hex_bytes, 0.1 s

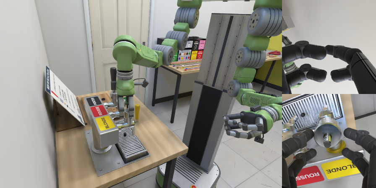R -50 362 556, 0 100 0, 20 0 -98, 45, tips 18 -31 147, 18 31 147, -18 30 146, -18 -30 146. L 297 320 394, -91 16 -39, 32 -35 -88, 0, tips 0 0 147, 18 -11 108, -18 -11 108, -18 11 108. Base. Camera 605, 2 45 89, 100 -4 0

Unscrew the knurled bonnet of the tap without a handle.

8037CF7FF8007FBA9FA2F800800800800800800800800800800800800800800800800800800FFF800800800800800800800800800800800800800800800
